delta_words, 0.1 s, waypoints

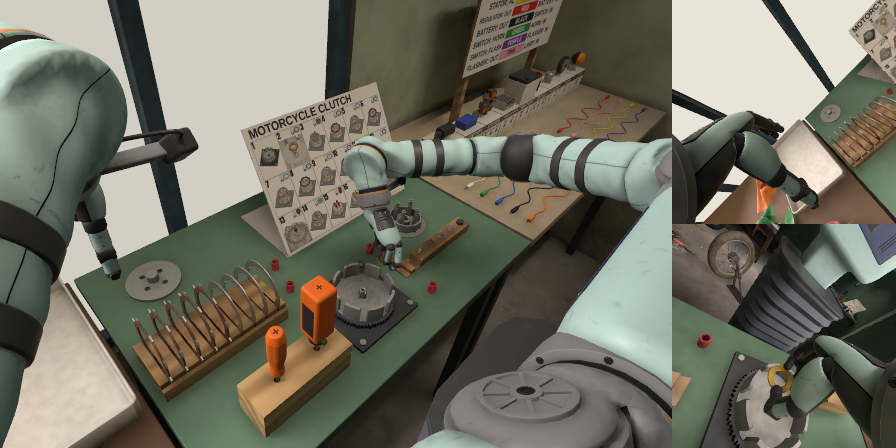R 132 603 597, 3 100 -1, 33 -2 -94, 16, tips 14 19 91, 14 57 91, 5 37 55. L -218 291 301, 0 100 0, 70 0 -72, 81, tips 13 10 103, 18 -89 104, 3 -89 105. Base. Camera 709, 4 65 76, 100 -6 0

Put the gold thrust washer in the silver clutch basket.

R left 27 down 12 near 20 tipaway 1 cw 10 tipright 6 close 4t500501499i500496499m500500500 L right 0 tipaway 0 B500500500
